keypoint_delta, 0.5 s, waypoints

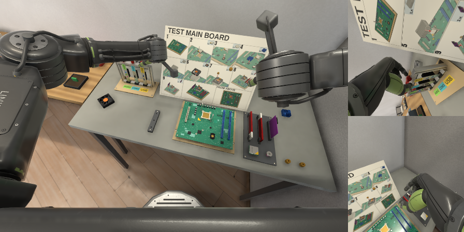R 245 310 325, -9 82 56, 97 -5 23, 19, tips 15 23 125, 15 70 125, 6 44 74, -10 40 66, -21 39 60. L -139 433 578, -66 71 24, -34 0 -94, 12, tips 16 -28 125, 15 -66 126, 7 -43 74, -10 -40 66, -21 -39 60. Base. Head 0 56. Camera 583, 0 83 56, 100 0 0

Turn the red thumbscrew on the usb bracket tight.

R499500500501500500501500500t500500500i499499500m500500499r500500500l500500499 L502500507498501481495501491t500500500i500500500m500500500r500500500l500500500 B500500500 E499499
